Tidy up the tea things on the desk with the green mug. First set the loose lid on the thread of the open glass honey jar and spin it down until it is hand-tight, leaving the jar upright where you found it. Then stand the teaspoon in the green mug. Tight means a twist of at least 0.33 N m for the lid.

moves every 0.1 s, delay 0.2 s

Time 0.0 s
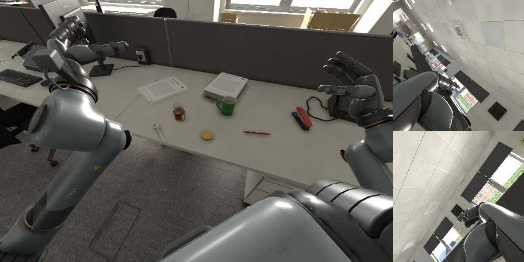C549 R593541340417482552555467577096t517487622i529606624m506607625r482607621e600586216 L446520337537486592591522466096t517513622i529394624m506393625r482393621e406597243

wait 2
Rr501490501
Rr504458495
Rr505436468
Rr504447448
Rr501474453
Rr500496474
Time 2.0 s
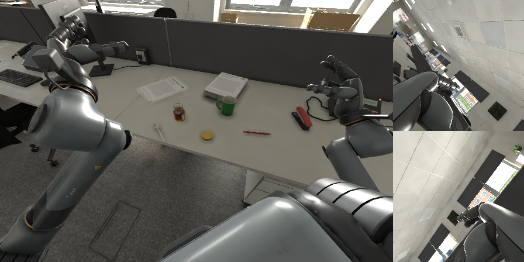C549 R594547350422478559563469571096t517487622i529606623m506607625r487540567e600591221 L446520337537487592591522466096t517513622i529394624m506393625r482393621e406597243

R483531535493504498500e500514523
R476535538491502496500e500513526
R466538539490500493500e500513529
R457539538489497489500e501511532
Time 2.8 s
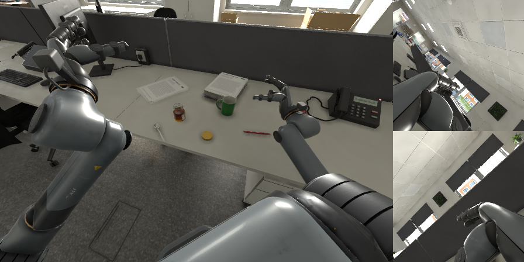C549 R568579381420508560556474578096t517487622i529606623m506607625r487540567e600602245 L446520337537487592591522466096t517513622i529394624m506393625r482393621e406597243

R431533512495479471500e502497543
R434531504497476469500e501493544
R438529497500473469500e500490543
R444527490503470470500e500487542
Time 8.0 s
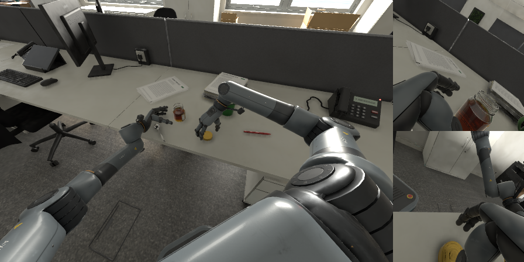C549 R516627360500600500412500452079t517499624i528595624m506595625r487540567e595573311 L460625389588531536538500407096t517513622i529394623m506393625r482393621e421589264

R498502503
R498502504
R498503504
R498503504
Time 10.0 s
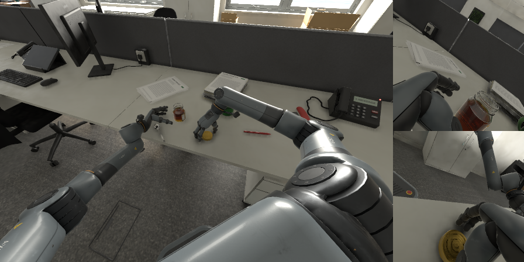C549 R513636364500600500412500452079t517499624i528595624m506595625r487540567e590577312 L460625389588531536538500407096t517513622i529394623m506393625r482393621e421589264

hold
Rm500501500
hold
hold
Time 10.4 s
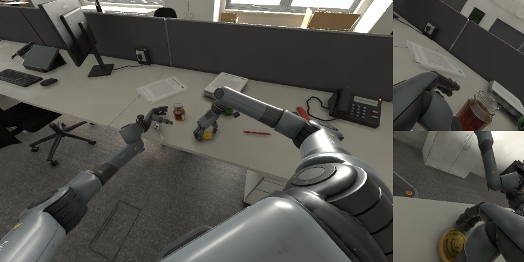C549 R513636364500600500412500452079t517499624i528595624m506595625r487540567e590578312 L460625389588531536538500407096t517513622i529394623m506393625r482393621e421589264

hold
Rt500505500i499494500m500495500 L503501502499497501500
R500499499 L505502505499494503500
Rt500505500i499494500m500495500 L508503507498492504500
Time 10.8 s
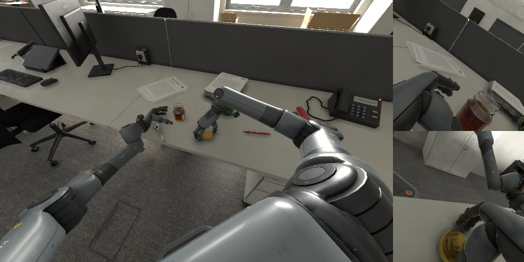C549 R513636364500600500412500452080t517499623i528595624m506595625r487540567e589578312 L460625389588531537539500408096t517513622i529394623m506393625r482393621e421589264

Rt500505500i499494500m500495500 L510504509498490505500
Rt500505500i499494500m500495500 L513504510498490504500
Rt500505500i499494500m500495500 L515503511498492503500
Rt500505500i499495500m500495500 L514501510499495502500
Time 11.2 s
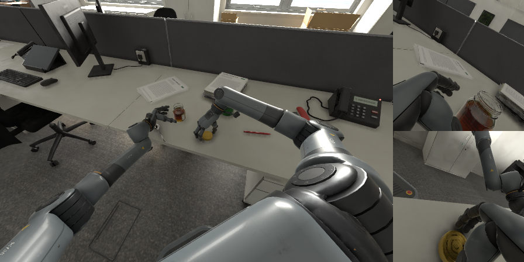C549 R514635364500600500412500452066t517505624i527586625m506589625r487540567e590577312 L463627393580538546550500414096t517513622i529394623m506393625r482393621e424591264

Rt500505500i499495500m500495500 L513500509
Rt500505500i500495500m500495500 L510500507
Rt500499500i500500501m500495500 L509500506
Rm500495500 L508500505
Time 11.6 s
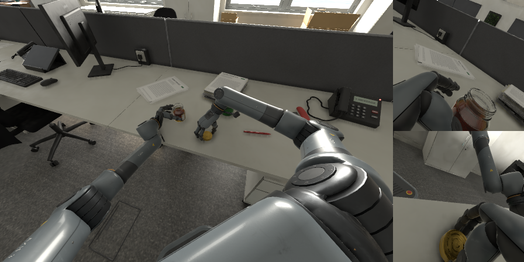C549 R514635364500600500412500452055t517510624i527581625m506583625r487540567e590577312 L469628397576540550555500417096t517513622i529394623m506393625r482393621e433592266

Rt500501500i500499500m500499500 L507499504500500501500
Rt501519498i499491498m500494498r500500498
Rt502536493i499483497m500487496r500500497
Rt504546487i498478495m500480494
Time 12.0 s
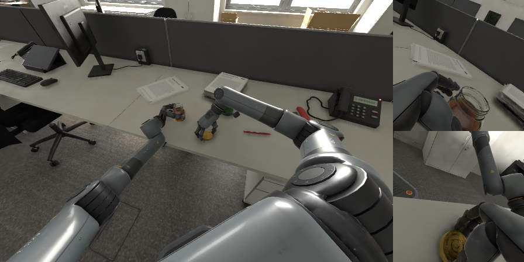C549 R513635364500600500412500452055t517508624i527581625m506580625r487540567e590577312 L472628399576541550555500417096t517513622i529394623m506393625r482393621e438591269

Rr500500497 L500500500
Rt505545487i498476495m500478494r500500497
R500497500r500500497 Lt500498501i500502501m500503500r500503500
R499487501500501500500t506545486r500500497 Lt500496501i500504501m500505500r500505500
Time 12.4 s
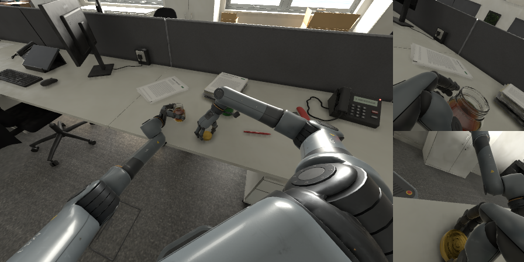C549 R513635364500600500412500452050t516513623i527580624m506579624r487540563e590577312 L472628400576541550555500417096t517513622i529394623m506393625r482393621e439591269

R498474502500502500500 Lm500505500
R494463506500503500500r500500497 Lt500496501i500505501m500505500r500505500
R488456511500504500500 Lt500492501i499506500m500505500r500505500
R484455514500505500500 Lm500505500r500505500
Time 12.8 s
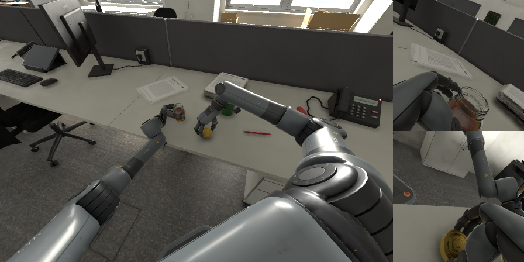C549 R513628365500600500411500454050t515512623i526579625m506579624r487540560e590575313 L472628400576541550555500417094t517509623i529398625m506398625r482398621e439591269

R482457516500506500500m500478493r500501499 Li500504500m500505500r500505500
R478459520500507501500 Lt500497500i500505500m500505500r500505500
R475464523500507500500 Lt500502500i500505500m500505500r500505500
R470474527500507500500t507545486r500501499 Li500504500m500505500r500505500
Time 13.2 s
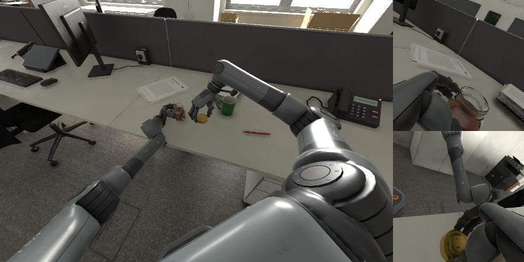C549 R505608371500600500408500462050t515512623i526579625m506579624r487541558e586570318 L472628400576541550555500417081t517502624i528404625m506404624r483404621e439591269

R465485531500508500500 Li500505500m500505500r500505500
R463493533501508500500e459491518 Li500505500m500505500r500505500
R463497533501508500500e457489515 Lt500501500m500505500r500505500
R465500533501508500500 Li500505500m500505500r500505500
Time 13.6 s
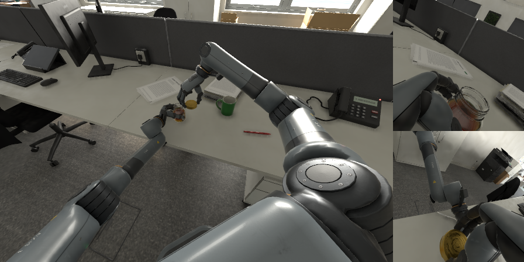C549 R491598384500600499404500472050t517512624i526579625m506579624r487542557e571567327 L472628400576541550555500417077t517504624i527411625m506410624r484410621e439591269

R468503530501507500500 Li500505500m500505500r500505500
R477508521502505501500 Li500505500m500505500r500505500
R487512512502503501500 Li500505500m500505500r500505500
R496509505 Li500505500m500505500r500505500
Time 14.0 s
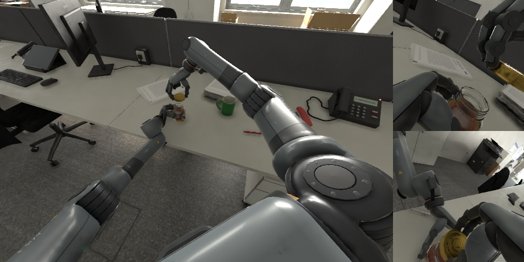C549 R476598397500600498401500483050t517512624i526579625m506579624r487542557e550562332 L472628400576541550555500417072t517505624i527417625m506416625r484416621e439591269

R499504501 Li500505500m500501500r500505500
Lt500497501i500502500m500501500r500505500
Lt500482502i499508499m500504499
Lt501465500i499517497m500509498
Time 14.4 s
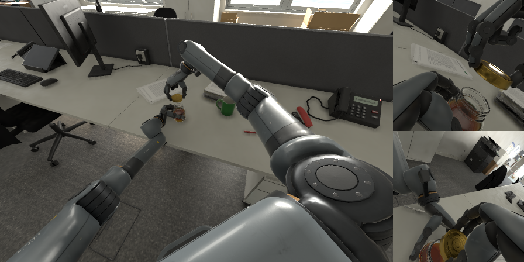C549 R474602399499600500401499485050t517512624i526579625m506579624r487542557e545561332 L472628400576541550555500417068t517505624i526421625m506419625r485422621e439591269

Lt502453496i498524494m500513497r500507499
R501502499
R501504499 Lt503456495i498525494m500514497
R500505499
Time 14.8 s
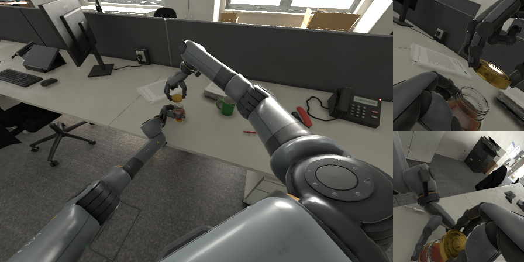C549 R474602399499600500401499485050t517512624i526579625m506579624r487542557e545562332 L472628400576541550555500417062t516500625i526422625m506420624r485423621e439591269

R500505498
R500505498501500499500 Lr501508499
R500504499
R500504499500501500500
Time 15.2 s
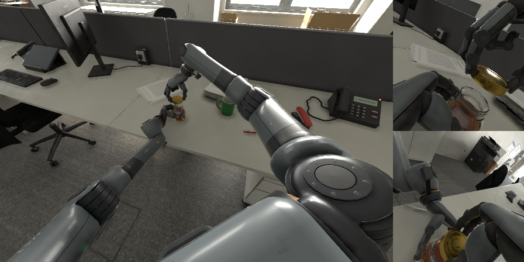C549 R474604398499600500401499485050t517512624i526579625m506579624r487542557e546563332 L472628400576541550555500417062t516500625i526422625m506420624r485423621e439591269

R500504499
R501502499
hold
hold
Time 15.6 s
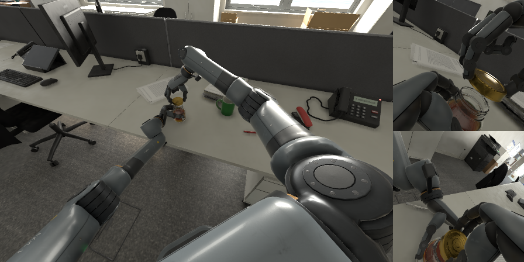C549 R475606398500600500401500486050t517512624i526579625m506579624r487542557e547564332 L472628400576541550555500417062t517500625i526422625m506420624r485424621e439591269

hold
hold
hold
L499499500
hold
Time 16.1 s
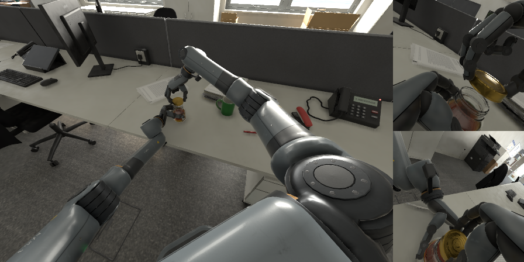C549 R475606398500600500401500486050t517512624i526579625m506579624r487542557e548564332 L472628400576541550555500417062t517500625i526422625m506420624r485424621e439591269

hold
hold
R497502500500500497500
R495505500500499494500
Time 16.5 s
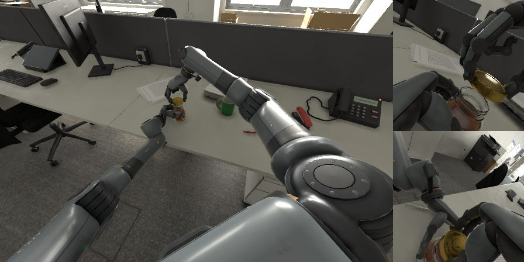C549 R475606398500600500401500486050t517512624i526579625m506579624r487542557e548564331 L472628400576541550555500417062t517500625i526422625m506420624r485424621e439591269

R495506500501499494500
R497506500501500496500
R499508500
R500509500500500499500
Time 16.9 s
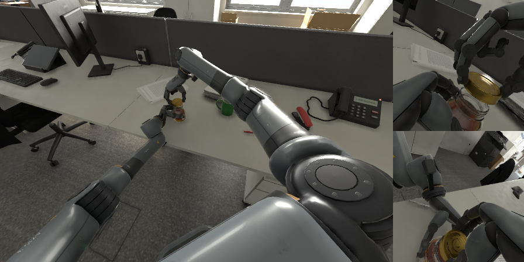C549 R473608398507600501401507485050t517512624i526579625m506579624r487542557e544563332 L472628400576541550555500417062t517500625i526422625m506420624r485424621e439591269

R501508499
R501505499
R503504500
R504502501
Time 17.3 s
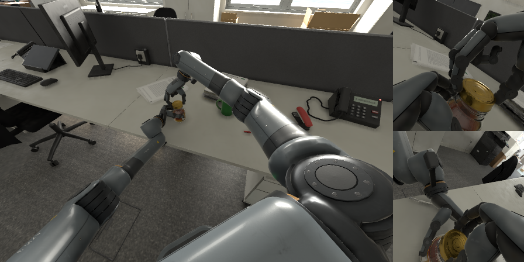C549 R473612398508600501402509485050t517512624i526579625m506579624r487542557e542564331 L472628400576541550555500417062t517500625i526422625m506420624r485424621e439591269

R504501500500500502500
R504500500500500504500
R504501500499500505500
R503502501499500505500 Lt504456495
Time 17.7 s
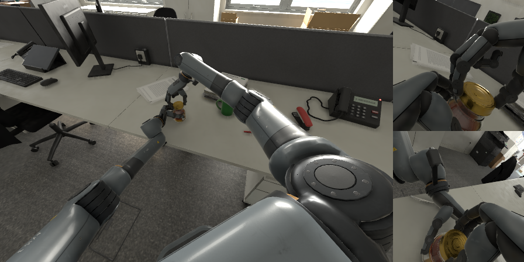C549 R475613398506600501401506485050t517512624i527579625m506579624r487542557e544565331 L472628400576541550555500417062t516500625i526422625m506420624r485424621e439591269

R501502500500500503500
R499502500
R498501500
R498501499
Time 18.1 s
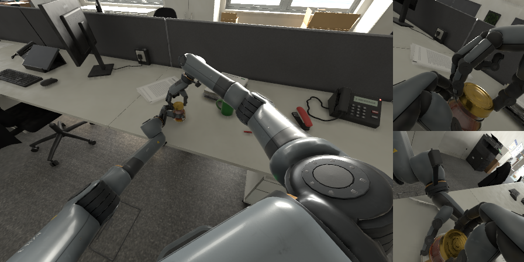C549 R475613398500600500401500484050t517513624i527580625m506579624r487542557e546567331 L472628400576541550555500417062t517500624i526422625m506420624r485424621e439591269

hold
hold
hold
hold
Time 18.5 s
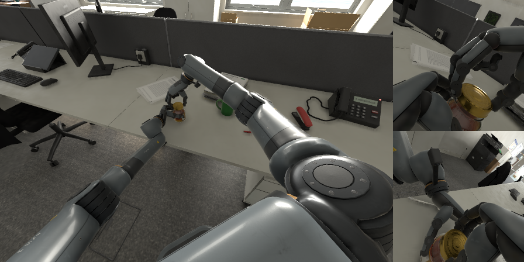C549 R474614398501600500401501485050t517512624i527579625m506579624r487542557e545567331 L472628400576541550555500417062t517500624i526422625m506420624r485424621e439591269

hold
hold
R499500499
hold
hold
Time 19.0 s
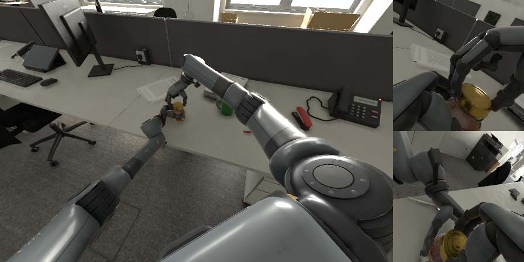C549 R474614398501600500401501485050t517512624i527579625m506579624r487542557e545567331 L472628400576541550555500417062t517500624i526422625m506420624r485424621e439591269

hold
R500500500500513500500
R500500500500527500500
R500501499501538501500e538513493
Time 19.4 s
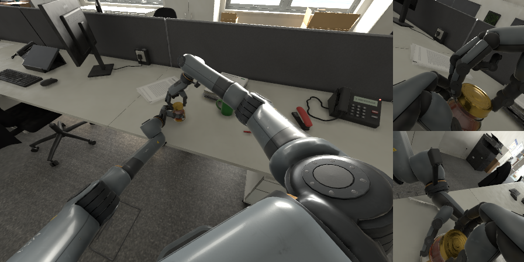C549 R474614398501600500401501487050t517512624i527579625m506579624r487542557e545567331 L472628400576541550555500417062t517500624i526422625m506420624r485424621e439591269

R500501499501545501500e533516490
R500501499501549501500e520522488
R499501499501551501500
R499501499501551501500
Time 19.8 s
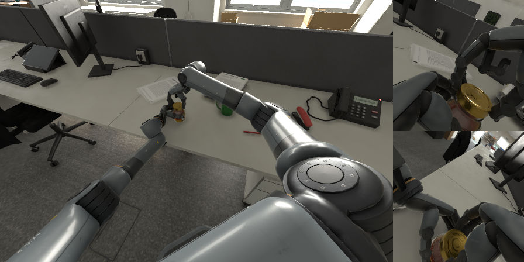C549 R474614398501600499411501546050t517512624i527579625m506579624r487542557e559573328 L472628400576541550555500417062t516500624i526422625m506420624r485424621e439591269

R499501499501551500500
R499500499501552500500
R499500500501552500500
R499500500501552499500
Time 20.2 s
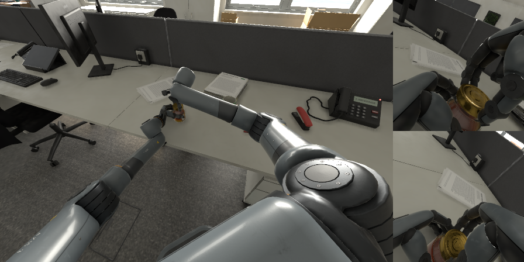C549 R474614398500600499469501595050t516513624i527579625m506579624r487542557e558580325 L472628399576541550555500416062t516500624i526422625m506420624r485424621e439591269

R499499499501552499500 Lt505456495r500508498
R499499499501552500500e446489500
R499498500500551500500
R500498499500544499500
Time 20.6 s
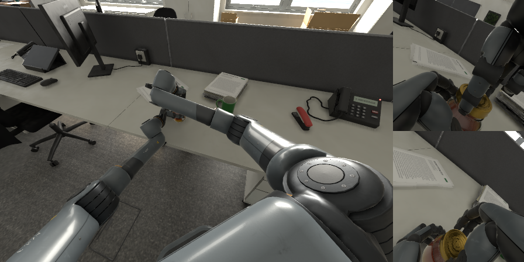C549 R474614398499600500546501589050t516513624i527579625m506579624r487542557e540582324 L472628399576541550555500417062t517500624i526422625m506421624r485424621e439591269

R500498499500535499500
R500498499500521499500
hold
hold
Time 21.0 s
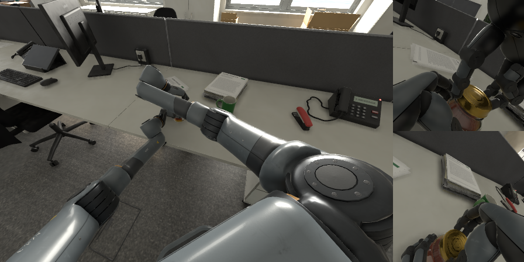C549 R474615398499600500588501548050t516512624i527579625m506579624r487542557e518574322 L472628399576541550555500417062t518500624i526422625m506421624r485424621e439591269

R500498499
Rt504537491i498481497m500482495r500501500
Rt501515499i499493500m500493499
R500497499t500499500i500501500m500501500r500499500
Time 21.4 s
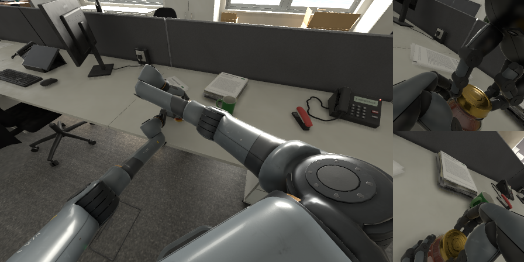C549 R474615398500600500589500545050t517512624i527579625m506579624r487542557e515572321 L472628399576541550555500417062t518500624i526422625m506421624r485424621e439591269

R501498500t500499500i500501500r500499500
Rt500499500i500501500m500501500
Rt500499500i500502500m500502500
R501499500500499500500t500495500i500505500m500505500r500500501 Lt502456495
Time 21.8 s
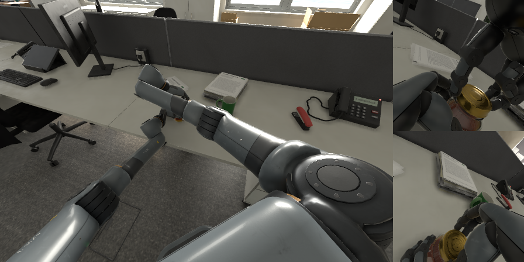C549 R474614398500600500589500545055t516510624i527582625m506581625r487541557e515571321 L472628399576541550555500417062t518500624i526422625m506421624r485424621e439591269

R501500500500490500500t501490499i501510499m500511499r500499505
R500501500500478500500i501510500m500511500r500500506
R501501499500465500500t500495500i501506500m500506500r500499506e546522507
R501500499499456500500t500499500i500501500r500500505
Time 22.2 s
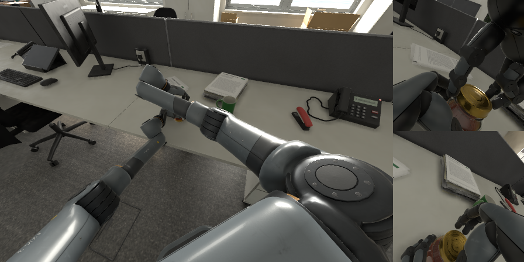C549 R474614398500600500584500555068t517503623i527589625m506588624r487541560e518573322 L472628400576541550555500417062t517500624i526422625m506421624r485424621e439591269

R501500498499452500500t500501501m500499500r500499504
R500500498499451500500t500502500
R500500499499451500500e547503501
R500500500499451501500
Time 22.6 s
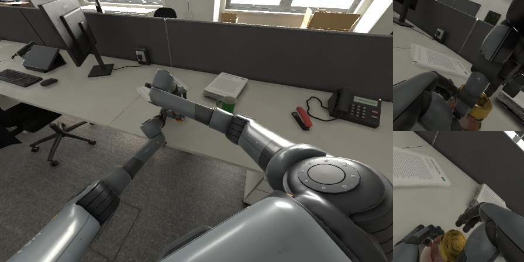C549 R475614398500600500532500595074t517501624i528592625m506592625r487540566e538582324 L472628400576541550555500417062t517500624i526422625m506421624r485424621e439591269

R500500499499451501500
R500499499499451501500
R500499500499451501500
R501498501499451501500
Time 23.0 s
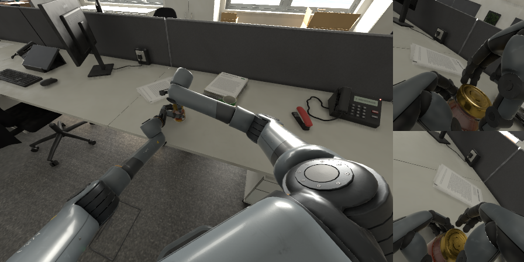C549 R474614398501600499458501591073t517502623i528591625m506592625r487540566e556581324 L472628400576541550555500417062t517500624i526422625m506421624r485424621e438591269

R501498501499451501500
R500498501499452501500
R499497501500458501500
R499497500499466501500
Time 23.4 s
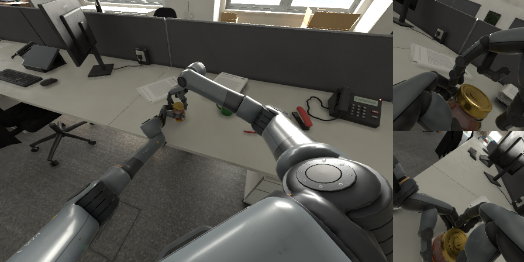C549 R475614398502600500407502538073t517502623i528591625m506592625r487540566e560575327 L472628400576541550555500417062t517500624i526422625m506421624r485424621e438591269

R500498499499480501500
hold
R500499500500499500500
hold
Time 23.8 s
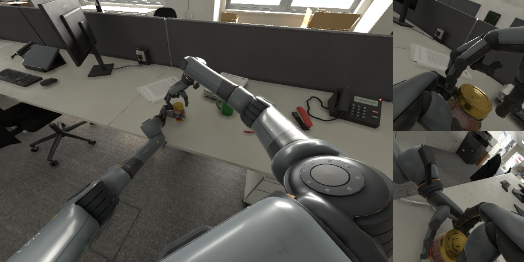C549 R475614398500600500400500496073t517502623i528591625m506592625r487540566e550570330 L472628400576541550555500417062t517500624i526422625m506421624r485424621e439591269

hold
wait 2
R501500500
R502499500
R501499500
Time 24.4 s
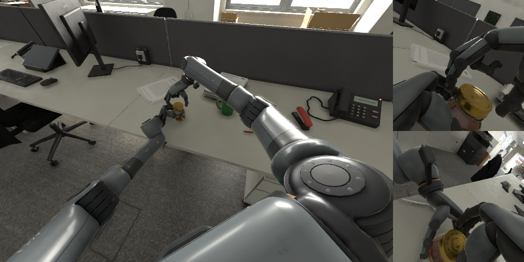C549 R474613398500600500400500496073t517502623i528591625m506592625r487540566e549569330 L472628400576541550555500417062t517500624i526422625m506421624r485424621e439591269

hold
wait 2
R500500500t500506500i499494500m500495500
hold
R500500499t500506500m500495500
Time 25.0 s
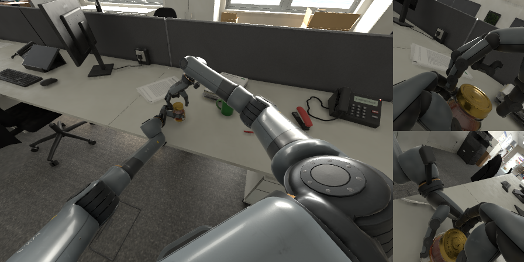C549 R475613398500600500400500496073t517502623i528591625m506592625r487540566e550569330 L472628400576541550555500417062t517500624i526422625m506421624r485424621e439591269

R500500499t500505500i499495500m500495500
Rt500505500i499495500m500495500
Rt500505500i500495500m500495500
Rt500504500i500501500m500495500
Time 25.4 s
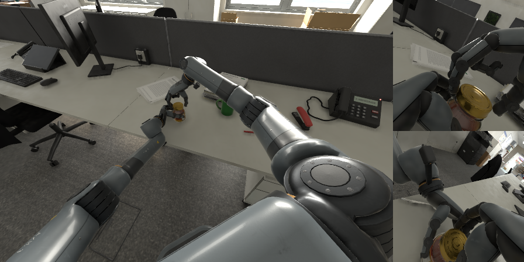C549 R475614398500600500400500496060t517509623i527585625m506586625r487540566e550569330 L472628400576541550555500417062t517500624i526422625m506421624r485424621e439591269

Rt500500501i500499500m500499500
Rt501516499i499492500m500493499r500500499
Rt502532493i499482498m500485496r500500497
Rt504544486i498477496m500478493
Ri498477496r500500497
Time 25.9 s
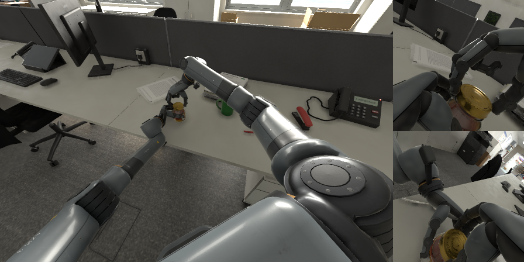C549 R475614398500600500400500496054t517512624i527583625m506582625r487540566e549569330 L472628400576541550555500417062t517500624i526422625m506421624r485424621e439591269

Rt505543486i498474495m500476493r500500497
Rr500500497
Rr500500497
hold
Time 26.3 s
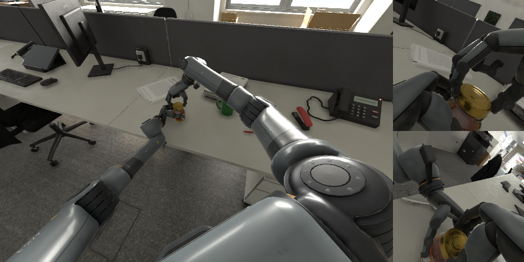C549 R475614398500600500400500496050t516515624i527582625m506581624r487540563e549570330 L472628400576541550555500417062t517500624i526422625m506421624r485424621e439591269

Ri498475495m500477493r500501497
R500498499
hold
Rr500501499
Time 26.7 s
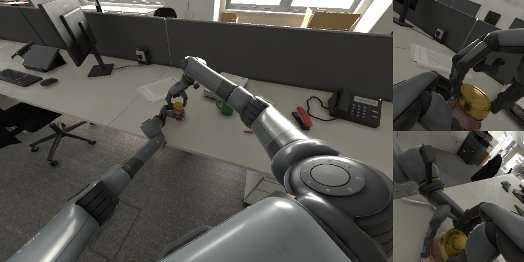C549 R475614398500600500400500496050t516515624i527582625m506581624r487540559e549570330 L472628400576541550555500417062t517500624i526422625m506421624r485424621e439591269

hold
Lt503457496m500512498r500507499
R500498499500507500500t506543485r500501499
R500499499500519500500
R501499499501530499500
